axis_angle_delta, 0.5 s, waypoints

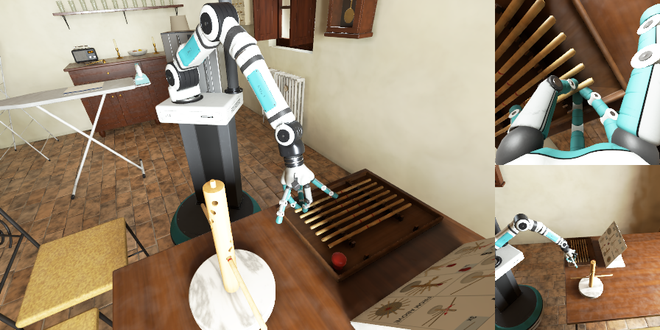R 434 550 30, 26 23 -94, -72 -61 -34, 6, tips 0 -11 146, 110 -36 131, 6 9 146, -6 9 146, -109 -36 133. Base. Camera 1034 552 589, -80 -24 -55, -24 97 -7

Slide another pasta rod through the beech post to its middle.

position: -0.5 -0.1 2.0; gripper: 1.1; thumb: 0.0 2.6 -1.9; index: -1.1 0.4 0.8; middle: -1.3 -1.9 -1.6; ring: 1.4 -2.0 -1.7; little: 1.2 0.4 0.8
base: 0.0 0.1 0.0
